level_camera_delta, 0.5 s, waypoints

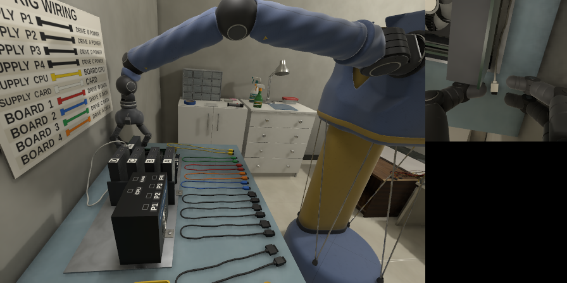R -325 390 753, 1 100 -6, -97 0 -23, 28, tips 0 -26 159, 15 24 160, -15 24 160. Base. Camera 1231, 3 41 91, 100 -7 0

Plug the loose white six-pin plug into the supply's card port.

R501539504500497500499t500502500i500499500m500499500 B500500500
